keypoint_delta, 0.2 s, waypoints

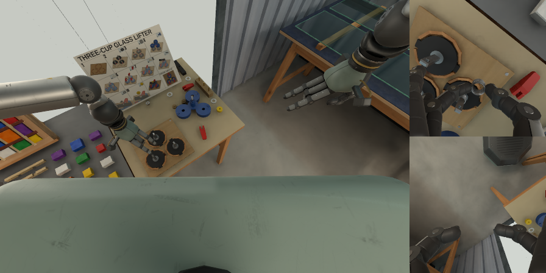R 356 395 299, 0 100 0, -100 0 -1, 45, tips 0 -32 129, 23 101 131, 0 31 130, -23 101 131. L -304 637 277, 4 100 -2, -91 4 41, 18, tips 0 19 144, 23 -82 144, 0 -16 146, -23 -77 145. Base. Camera 725, 0 91 42, 100 0 0

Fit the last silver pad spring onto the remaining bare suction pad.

R500500500495500500504500500t500500500i500503497m500500499r500503497 L539491466513499492488500504t500495499i500500500m500508498r500500500 B500500500
